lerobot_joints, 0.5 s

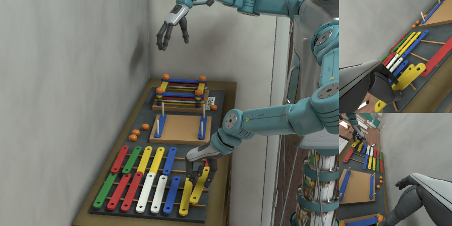R joints 81 50 -59 96 88 -74 -7, 524 -211 282, 1 0 -100, 64 77 0, 96, tips 15 -12 123, 21 106 124, 4 106 125. L joints 45 85 -73 123 36 -39 54, 390 359 60, 0 1 -100, -99 15 0, 8, tips 15 -30 124, 15 -62 125, 6 -44 68. Torso joints 389. Base. Camera 317 1619 834, 11 -91 -41, -99 -12 -1
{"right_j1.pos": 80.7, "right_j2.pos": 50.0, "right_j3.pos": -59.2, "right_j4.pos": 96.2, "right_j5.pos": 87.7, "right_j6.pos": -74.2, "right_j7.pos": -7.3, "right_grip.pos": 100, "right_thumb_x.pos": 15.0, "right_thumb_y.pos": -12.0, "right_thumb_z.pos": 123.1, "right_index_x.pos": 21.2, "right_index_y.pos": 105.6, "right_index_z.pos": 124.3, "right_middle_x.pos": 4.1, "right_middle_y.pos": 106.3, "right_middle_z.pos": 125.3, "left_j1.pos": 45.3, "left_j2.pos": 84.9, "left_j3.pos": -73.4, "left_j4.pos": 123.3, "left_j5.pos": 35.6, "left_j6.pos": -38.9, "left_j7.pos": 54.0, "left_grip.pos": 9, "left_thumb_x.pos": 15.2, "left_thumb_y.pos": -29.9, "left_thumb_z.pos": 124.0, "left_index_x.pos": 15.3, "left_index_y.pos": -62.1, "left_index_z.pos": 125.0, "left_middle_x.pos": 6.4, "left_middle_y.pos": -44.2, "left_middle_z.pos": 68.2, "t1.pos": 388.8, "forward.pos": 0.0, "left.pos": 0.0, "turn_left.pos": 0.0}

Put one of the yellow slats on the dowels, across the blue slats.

{"right_j1.pos": 80.8, "right_j2.pos": 50.0, "right_j3.pos": -59.1, "right_j4.pos": 96.2, "right_j5.pos": 87.7, "right_j6.pos": -74.3, "right_j7.pos": -7.2, "right_grip.pos": 100, "right_thumb_x.pos": 15.0, "right_thumb_y.pos": -12.0, "right_thumb_z.pos": 123.1, "right_index_x.pos": 21.2, "right_index_y.pos": 105.6, "right_index_z.pos": 124.3, "right_middle_x.pos": 4.0, "right_middle_y.pos": 106.3, "right_middle_z.pos": 125.3, "left_j1.pos": 57.6, "left_j2.pos": 73.5, "left_j3.pos": -78.2, "left_j4.pos": 121.7, "left_j5.pos": 50.9, "left_j6.pos": -41.9, "left_j7.pos": 29.5, "left_grip.pos": 0, "left_thumb_x.pos": 16.3, "left_thumb_y.pos": -44.1, "left_thumb_z.pos": 120.1, "left_index_x.pos": 17.3, "left_index_y.pos": -48.3, "left_index_z.pos": 120.5, "left_middle_x.pos": 6.5, "left_middle_y.pos": -44.2, "left_middle_z.pos": 63.4, "t1.pos": 388.4, "forward.pos": 0.0, "left.pos": -0.1, "turn_left.pos": 0.0}
